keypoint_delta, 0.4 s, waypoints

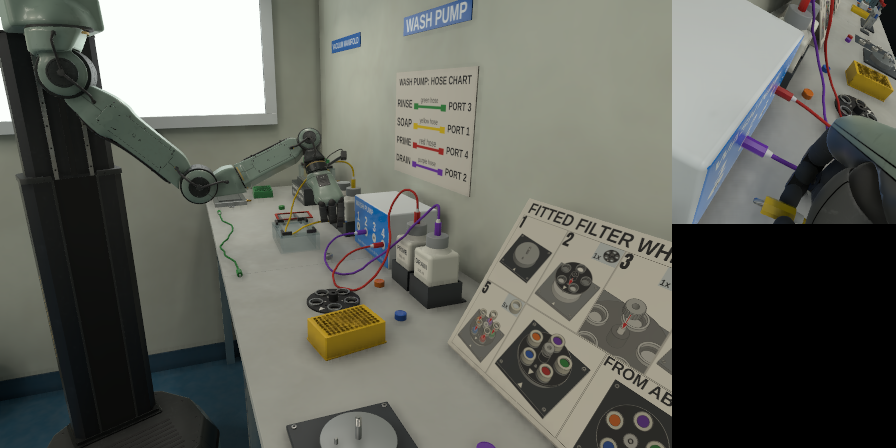R -4 389 1287, 12 98 14, 26 10 -96, 1, tips 22 41 128, 24 67 131, 8 54 76, -13 52 67. Base. Camera 458, 0 29 96, 100 1 0

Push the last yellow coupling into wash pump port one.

R500503500507500498504499507t501504500i501494497m500500500r500500500
